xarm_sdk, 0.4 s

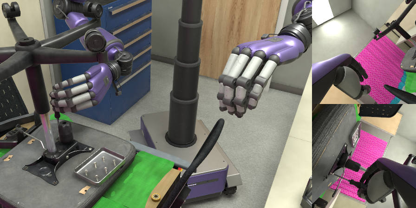R 440 -718 906, -2 -98 -20, 99 -4 10, 26, tips 26 55 217, 36 106 219, 7 109 219, -22 104 212, -48 107 191. L 952 -256 1123, 31 -46 -83, -19 83 -53, 30, tips 26 -54 218, 37 -110 219, 7 -110 219, -22 -111 213, -48 -115 191. Camera 1647 -705 1605, -81 26 -52, 29 96 2
right.set_servo_cartesian([440.2, -717.9, 905.6, 154.3, 76.9, 62.4])
right.set_gripper_position(133)
right.move_thumb(26.1, 54.8, 217.3)
right.move_index(36.5, 105.8, 219.1)
right.move_middle(6.8, 108.8, 218.9)
right.move_ring(-22.2, 103.7, 212.1)
right.move_little(-48.3, 106.6, 190.9)
left.set_servo_cartesian([951.7, -255.8, 1122.6, -147.8, 9.9, -160.7])
left.set_gripper_position(151)
left.move_thumb(25.9, -53.8, 217.9)
left.move_index(36.5, -109.8, 219.5)
left.move_middle(7.2, -109.7, 218.8)
left.move_ring(-21.7, -111.2, 212.8)
left.move_little(-48.0, -114.7, 191.1)

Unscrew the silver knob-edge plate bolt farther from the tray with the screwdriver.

right.set_servo_cartesian([438.7, -719.0, 903.5, 154.6, 77.0, 68.7])
right.set_gripper_position(59)
right.move_thumb(28.4, 81.5, 209.3)
right.move_index(35.5, 86.3, 212.3)
right.move_middle(7.2, 104.9, 217.7)
right.move_ring(-21.8, 100.7, 211.0)
right.move_little(-48.5, 107.3, 190.9)
left.set_servo_cartesian([952.1, -255.7, 1122.6, -147.8, 9.9, -160.7])
left.set_gripper_position(152)
left.move_thumb(26.0, -53.8, 218.0)
left.move_index(36.5, -110.2, 219.9)
left.move_middle(7.2, -109.9, 218.9)
left.move_ring(-21.7, -111.1, 212.8)
left.move_little(-47.9, -115.1, 191.1)
